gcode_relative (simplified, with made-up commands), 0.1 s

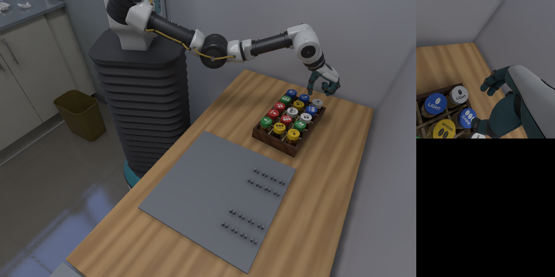R 719 -217 157, 0 0 -100, 99 15 0, 48, tips 15 15 124, 24 78 125, 6 78 125, -10 40 64, -22 39 58. Base. Camera 393 -1068 757, -8 69 -72, 99 11 0

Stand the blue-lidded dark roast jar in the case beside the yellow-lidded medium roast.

G91 G1 X7.5 Y9.3 Z1.0 A0.0 B0.0 C0.0 S48.5
M100 (ring) 0.0 -0.4 1.1
